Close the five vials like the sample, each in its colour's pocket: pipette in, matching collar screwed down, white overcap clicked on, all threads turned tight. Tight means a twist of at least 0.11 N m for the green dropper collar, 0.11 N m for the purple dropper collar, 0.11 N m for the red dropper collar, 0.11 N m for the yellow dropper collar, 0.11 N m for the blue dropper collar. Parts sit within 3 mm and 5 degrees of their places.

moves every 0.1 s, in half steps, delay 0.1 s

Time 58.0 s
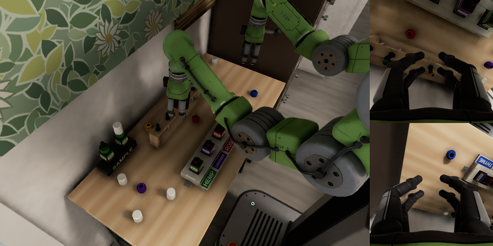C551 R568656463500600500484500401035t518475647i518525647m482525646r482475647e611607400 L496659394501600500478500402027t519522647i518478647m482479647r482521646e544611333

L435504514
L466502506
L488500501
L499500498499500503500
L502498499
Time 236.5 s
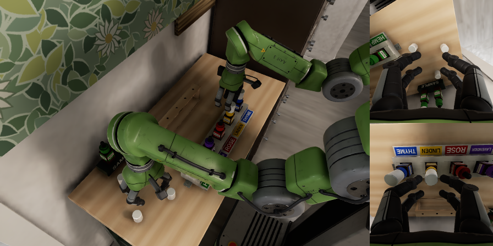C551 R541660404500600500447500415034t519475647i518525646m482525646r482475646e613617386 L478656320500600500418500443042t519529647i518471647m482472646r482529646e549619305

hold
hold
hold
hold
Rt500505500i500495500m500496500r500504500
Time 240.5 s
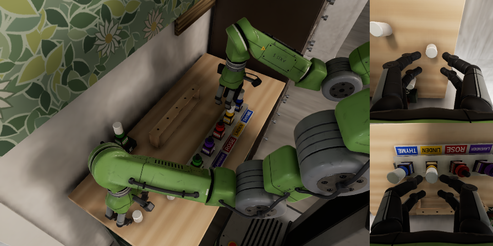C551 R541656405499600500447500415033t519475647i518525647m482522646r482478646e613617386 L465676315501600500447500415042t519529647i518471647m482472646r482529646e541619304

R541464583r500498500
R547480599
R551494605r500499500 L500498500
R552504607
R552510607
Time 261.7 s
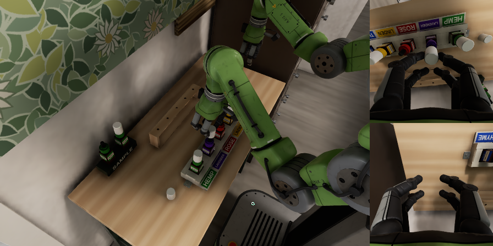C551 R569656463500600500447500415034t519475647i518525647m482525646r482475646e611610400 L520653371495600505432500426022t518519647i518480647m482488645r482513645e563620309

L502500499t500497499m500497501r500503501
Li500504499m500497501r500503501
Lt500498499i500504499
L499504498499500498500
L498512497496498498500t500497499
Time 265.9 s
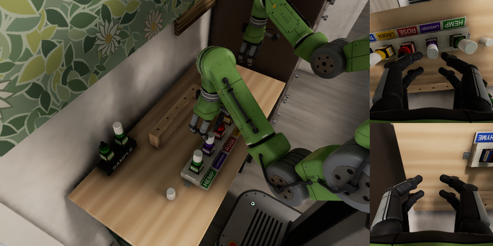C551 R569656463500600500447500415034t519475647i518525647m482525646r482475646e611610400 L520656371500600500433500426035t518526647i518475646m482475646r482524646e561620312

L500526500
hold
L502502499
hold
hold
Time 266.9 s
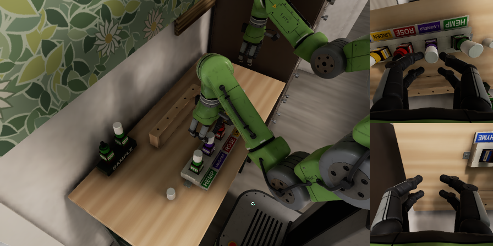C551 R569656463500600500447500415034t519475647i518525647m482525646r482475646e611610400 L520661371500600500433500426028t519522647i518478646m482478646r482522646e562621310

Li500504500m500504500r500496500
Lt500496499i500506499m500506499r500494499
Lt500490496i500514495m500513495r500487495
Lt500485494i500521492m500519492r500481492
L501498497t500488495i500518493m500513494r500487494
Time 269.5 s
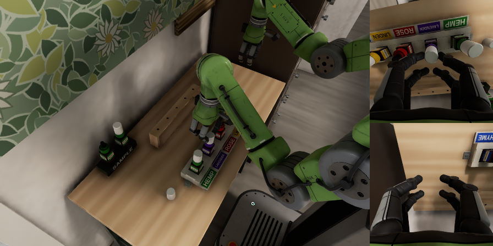C551 R569656463500600500447500415034t519475647i518525647m482525646r482475646e611610400 L520661371500600500433500426023t519519647i518480647m482488644r482511644e562621310

Lt500502500i500498500m500499499r500501499
L501498497t500503500i500498500m500497500r500503500
L499490496t500506500i500494500m500491501r500510501
L497470492t500509500i500491500m500485503r500516503
L488450482t500507500i500494500m500485503r500515503
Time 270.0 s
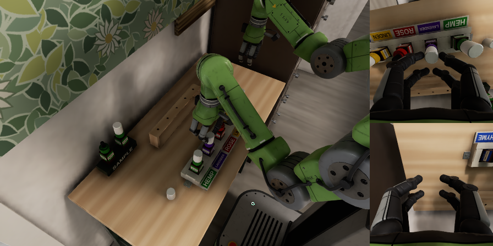C551 R569656463500600500447500415034t519475647i518525647m482525646r482475646e611610400 L520660371500600500433500426030t519523647i518477647m482488644r482512644e562621310

L462450451500494500500m500489502r500511502
L438462421500490500500m500494501r500506501
L425484401500488500500m500497500
L418506396498486501500m500498500r500502500
L418530396498486501500
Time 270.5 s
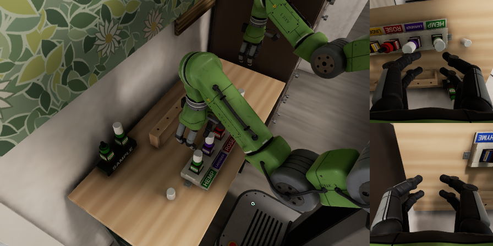C551 R569656463500600500447500415034t519475647i518525647m482525646r482475646e611610400 L508650356500600501438501422042t519529647i518471647m482473646r482528647e561616307

L424552404498488501500m500499500
L438578421498490501500
L454596442498492501500
L475590466
L490568485
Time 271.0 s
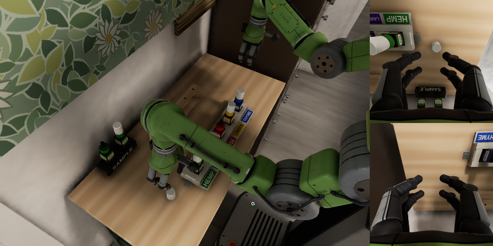C551 R569656463500600500447500415034t519475647i518525647m482525646r482475646e611610400 L490666334501600500446501416042t519530647i518471647m482471646r482529646e559621305

L499538496
L502514499
hold
hold
L500502500
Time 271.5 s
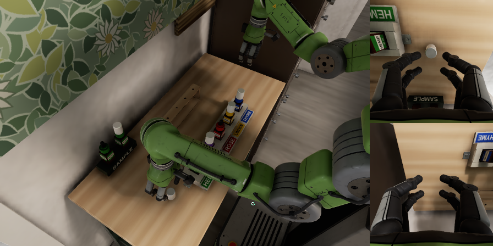C551 R569656463500600500447500415034t519475647i518525647m482525646r482475646e611610400 L489676332501600500446500416042t519530647i518471647m482471646r482529646e560622304

L500514500
L499528503
L501536502501500502500
L500532500
L502520499
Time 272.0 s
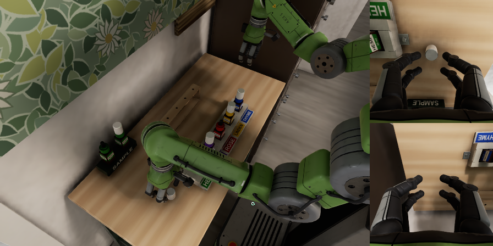C551 R569656463500600500447500415034t519475647i518525647m482525646r482475646e611610400 L489681333500600500446500416042t519530647i518471647m482471646r482529646e560623304

L502506499
hold
hold
Lt500494500i500506500m500505500r500495500
Lt500488500i500511500m500511500r500489500
Lt500496499i500505499m500504499r500496499
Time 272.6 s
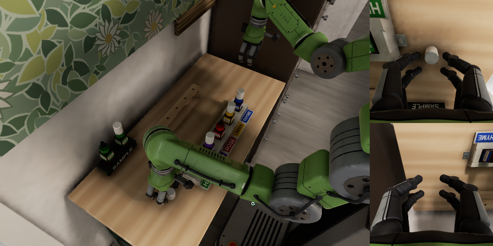C551 R569656463500600500447500415034t519475647i518525647m482525646r482475646e611610400 L489684333500600500446500416041t519529647i518472647m482472646r482528646e560623304

Lt500491497i500513496m500513497r500487497
Lt500497500i500504500m500502500r500497500
Lt500497500i500504500m500503500r500497500
Lt500492498i500511497m500508498r500492498
Lt500486494i500521491m500517493r500483493
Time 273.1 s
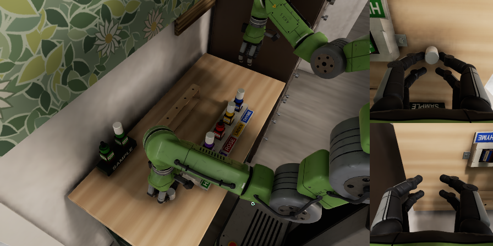C551 R569656463500600500447500415034t519475647i518525647m482525646r482475646e611610400 L489684333500600500446500416024t519520647i518480647m482482646r482518646e560623304

L502486499t500485493i500521490m500518492r500483492
L502462499t500484494i500522491m500513495r500487495
L505432504t500485495i500520492m500506498r500494498
L513404516t499486496i500519493m500505499r500495499
L526392531t499487496i500518494m500504499r500496499
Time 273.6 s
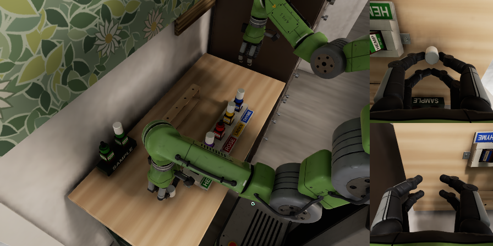C551 R569656463500600500447500415034t519475647i518525647m482525646r482475646e611610400 L489676333499600500446500416021t519519646i518482646m482494641r482506642e560622304

L537396548t500489496i500516495m500502500r500498500
L550412565t500491497i500513496m500499501r500501501
L560432580t500494498i500510497m500496502r500504502
L569454589t500495499i500507498m500494502r500506502
L575470594t500496499i500506498m500493502r500507502
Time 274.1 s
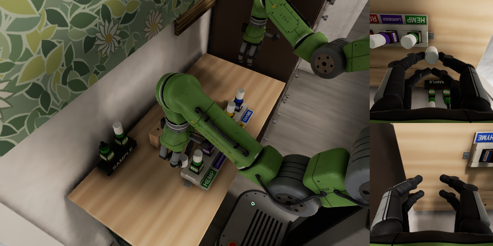C551 R569656463500600500447500415034t519475647i518525647m482525646r482475646e611610400 L500652347499600500446500416021t518519647i518481647m482492643r482508643e560618307

L577484598t500497499i500504499m500493502r500506502
L577496598r500505501
L577506598t500497499i500504499
L576512596t500496499i500506499m500500499r500501500
L565516584t500494498i500508497m500503499r500497499
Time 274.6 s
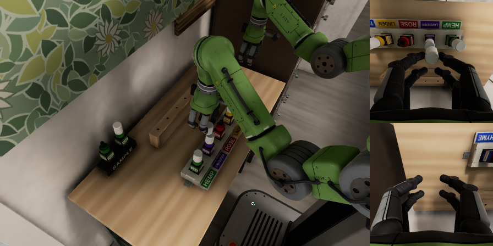C551 R569656463500600500447500415034t519475647i518525647m482525646r482475646e611610400 L519649373499600500446499416023t518520647i518481647m482484646r482516646e560614314

L550522560t500493497i500510496m500505498r500495498
L531522535
L514512514i499509497
Lt500492497i499511496m500503499r500497499
Lt500491497i499514496m500504499r500496499e503466493
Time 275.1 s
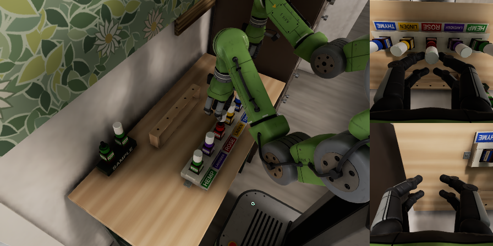C551 R569656463500600500447500415034t519475647i518525647m482525646r482475646e611610400 L530654387500600500446499416022t518519646i518481646m482489644r482512644e560617321

Lt500490497m500504499r500495499e503464493
Li499514495r500497499e503464493
Lt500491497i499512496m500501500r500499500e503464493
Lt500492497i499511496m500499500r500502500
Li499511496
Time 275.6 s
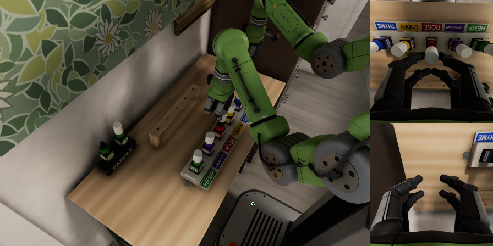C551 R569656463500600500447500415034t519475647i518525647m482525646r482475646e611610400 L530653387500600500446500416021t518519647i518481647m482492643r482507643e560617321

L501508497t500494498i499509497m500496501r500504501
L501522497501498502500t500495499i499507498m500495502r500505502
L501532497i499507498
L501536497i499508497r500502501
L501528497i499507497
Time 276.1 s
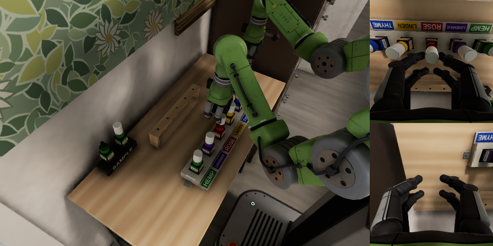C551 R569656463500600500447500415034t519475647i518525647m482525646r482475646e611610400 L530659387499600500447500415022t518519647i518481647m482487645r482513644e560619320

L501512497t500495498i499507498m500499500r500501500
Li499506498m500498500
Li499506498
Lt500494498i499509498m500501500r500499500
Lt500497499i499505499r500499500
L501502497t500501500i500501500m500501500r500499500
Li500499500m500499500r500501500
L501500497t500502500i500498500m500497500r500503500
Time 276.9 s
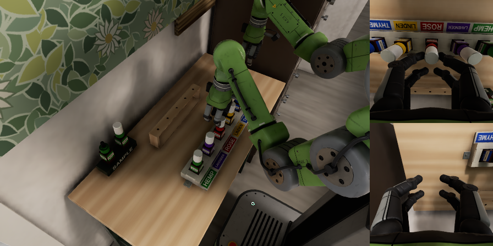C551 R569656463500600500447500415034t519475647i518525647m482525646r482475646e611610400 L530661387499600501447500415023t518520647i518481647m482487645r482513645e561620319

Lt500502500i500497500m500496500r500504500
L501498497t500503500i500497500m500496500r500504500
L501486497t500504500i500496500m500493501r500507501
L502470499m500493502r500507502
L504462502499500498500m500494502r500507502
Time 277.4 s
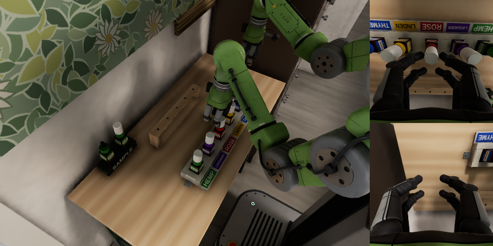C551 R569656463500600500447500415034t519475647i518525647m482525646r482475646e611610400 L530661387499600501447500415030t518523647i518477647m482482645r482517645e561620319

L509466511m500496501
L515478519
L517492525m500498500
L513506520r500501500
L507520507
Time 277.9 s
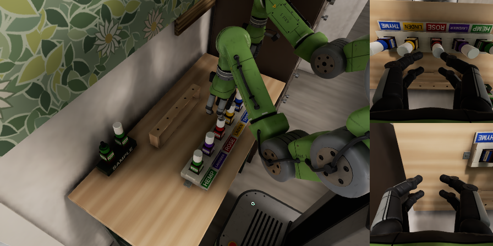C551 R569656463500600500447500415034t519475647i518525647m482525646r482475646e611610400 L533654391500600500447500415034t518525647i518475647m482476647r482524647e560617324

L502528496
L501530494
L500534493
L500534493
L499520496t499502503
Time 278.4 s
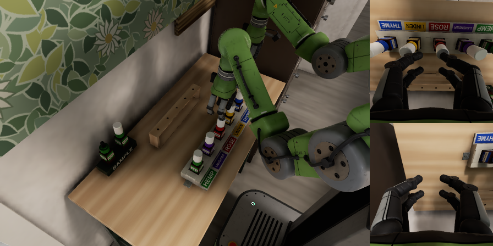C551 R569655462500600501447500415034t519475647i518525647m482525646r482475646e611609400 L534657393499600499447499415033t519524644i518475647m482475647r482525647e560617325

L499498496t499503504
L495486489t500503504
L486484476t500502503
L486490468t500500501
L489504469t500499499
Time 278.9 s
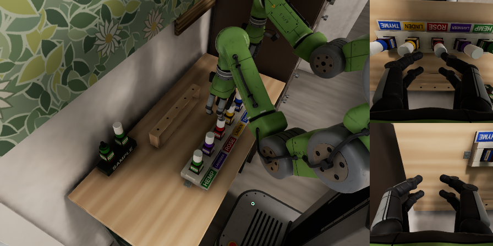C551 R569656464500600500447500415034t519475647i518525647m482525646r482475646e611610400 L532655391500600499447499415035t518526648i518475647m482475647r482525647e560618324

L493520478
L497532492
L500526500
L501512502
hold
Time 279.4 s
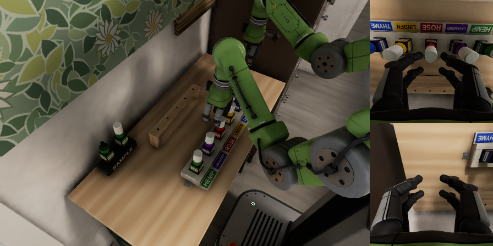C551 R569656463500600500447500415034t519475647i518525647m482525646r482475646e611610400 L530660387500600500447500415034t518525647i518475647m482475647r482525647e560620320

hold
hold
hold
L501500497
L499500496
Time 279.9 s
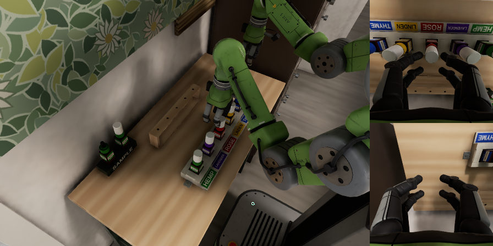C551 R569656463500600500447500415034t519475647i518525647m482525646r482475646e611610400 L530660387500600500447500415034t518525647i518475647m482475647r482525647e560620319

hold
hold
hold
Lt500494500i500505500m500505500r500495500
hold
Lt500494500i500505500m500505500r500495500
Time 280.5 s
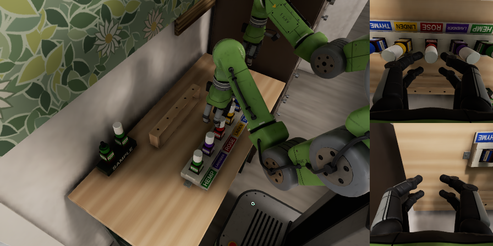C551 R569656463500600500447500415034t519475647i518525647m482525646r482475646e611610400 L530661387500600500447500415033t518524647i518476647m482476647r482524647e561620319

Lt500498499i500502499r500498499
Lt500493497i500509497m500509497r500492497
Lt500488495i500517494m500516494r500484494
Lt500484494i500523491m500521491r500479492
hold
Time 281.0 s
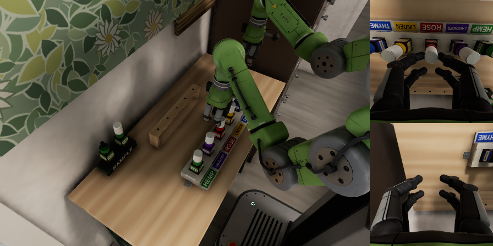C551 R569656463500600500447500415034t519475647i518525647m482525646r482475646e611610400 L530661387500600500447500415022t518518646i518480646m482486644r482514644e561620319

L501494497m500508497r500492497
L502484499t500488496i500518494m500504499r500496499
L502480499t500490497i500515495m500501500r500499500
L501486497t500491497i500513496m500499501r500501501
Lt500493498i500510497m500497502r500503502
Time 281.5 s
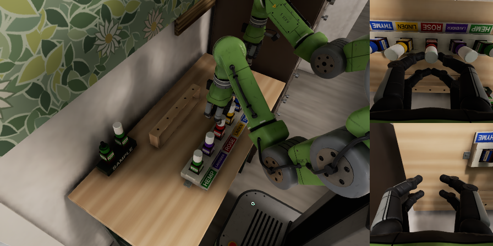C551 R569656463500600500447500415034t519475647i518525647m482525646r482475646e611610400 L530658387500600500447500415021t518518646i518481646m482494642r482506642e560619320

L501498497t500494498i500508498m500495502r500505502
Lt500496499i500506498m500494502r500506502
Lt500497499i500505499m500494502r500506502
Li500504499m500495502r500505502
L501504497t500497499i500503499m500496501r500504501
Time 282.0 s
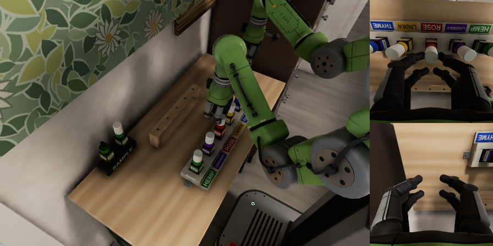C551 R569656463500600500447500415034t519475647i518525647m482525646r482475646e611610400 L530658387500600500447500415022t518519647i518480647m482488645r482512645e560619320

L501512497i500504499
L502516499m500499500
L499510498t500496499i500507498m500502499r500498499
L501504497t500494498i500509497m500504499r500496499
hold
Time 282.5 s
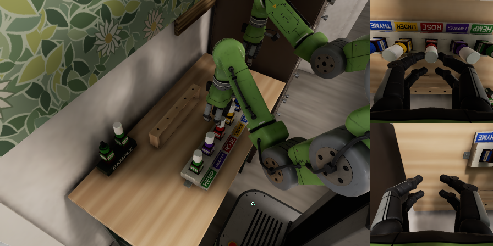C551 R569656463500600500447500415034t519475647i518525647m482525646r482475646e611610400 L530660387500600500447500415023t518519647i518480647m482484646r482516646e560620319

Lt500494498i500509497m500503499r500497499
hold
Lt500495499i500507498m500499500r500501500
L501500497t500497499i500504499m500499500r500501500
L501502497t500500499i500501500
Lt500501500i500499500m500499500r500501500
Lt500502500i500498500m500498500r500502500
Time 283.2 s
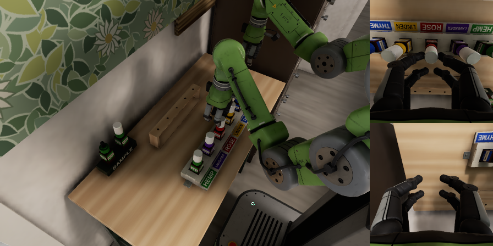C551 R569656463500600500447500415034t519475647i518525647m482525646r482475646e611610400 L530661387500600500447500415024t518519646i518480647m482487645r482513644e560620319

Lt500502500i500498500m500497500r500503500
L501498497t500503500i500497500m500497500r500503500
L501486497t500505500i500495500m500492501r500508501
L501470497i500497500m500492502r500508502
L490452485m500492502r500508502
L475438466
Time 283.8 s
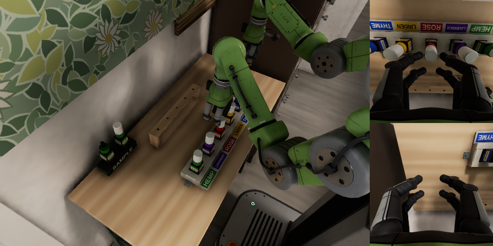C551 R569656463500600500447500415034t519475647i518525647m482525646r482475646e611610400 L530658387500600500447500415034t518524647i518475647m482480645r482520645e560619320

L462440446
L452454431
L453472430
L462484443
L474492465
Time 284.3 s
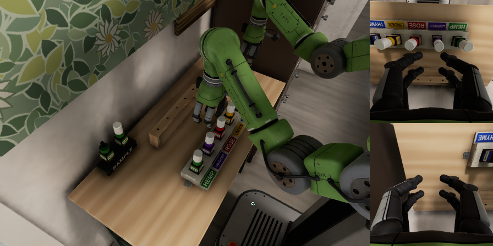C551 R569656463500600500447500415034t519475647i518525647m482525646r482475646e611610400 L520645373500600501447501415035t518525647i518475647m482476647r482524647e560611313

hold
L498500497
hold
hold
hold
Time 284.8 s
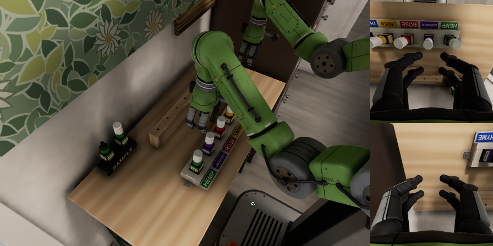C551 R569656463500600500447500415034t519475647i518525647m482525646r482475646e611610400 L517645369500600500447500415035t518525647i518475647m482476647r482524647e560610312

hold
L501498497
hold
hold
hold
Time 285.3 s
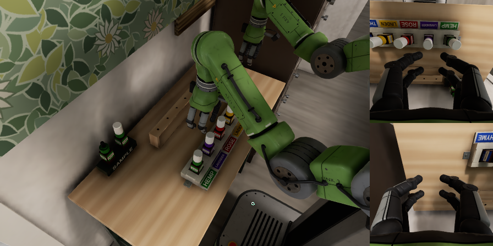C551 R569656463500600500447500415034t519475647i518525647m482525646r482475646e611610400 L517644369500600500447500415035t518525647i518475647m482476647r482524647e560610312

hold
hold
hold
hold
hold
